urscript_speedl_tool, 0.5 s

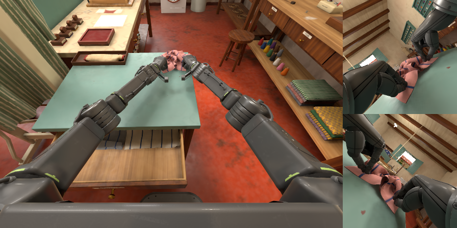R 74 468 674, -17 79 59, -23 -62 75, 0, tips 12 34 103, 20 40 105, 5 41 105, -8 34 51, -18 34 46. L -33 467 658, 20 79 58, -26 62 -74, 0, tips 12 -35 103, 21 -38 104, 4 -38 105, -9 -36 49, -18 -35 44. Base. Head 0 54. Camera 1285, 0 82 58, 100 0 0

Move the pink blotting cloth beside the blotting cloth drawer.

speedl(in_tool([0.000, -0.001, 0.005, 0.00, 0.00, 0.00]), a=5) # right
rq_move(255) # right
set_thumb([0.000, 0.000, 0.000]) # right
set_index([0.000, 0.000, 0.000]) # right
set_middle([0.000, 0.000, 0.000]) # right
set_ring([0.000, 0.000, 0.000]) # right
set_little([0.000, 0.000, 0.000]) # right
speedl(in_tool([-0.001, 0.001, 0.008, 0.00, 0.00, 0.00]), a=5) # left
rq_move(255) # left
set_thumb([0.000, -0.002, 0.001]) # left
set_index([-0.001, 0.002, -0.001]) # left
set_middle([0.000, 0.000, 0.000]) # left
set_ring([0.000, -0.001, -0.002]) # left
set_little([0.000, -0.002, -0.003]) # left
set_base([0.000, 0.000, 0.000])
set_head([0.00, 0.00])
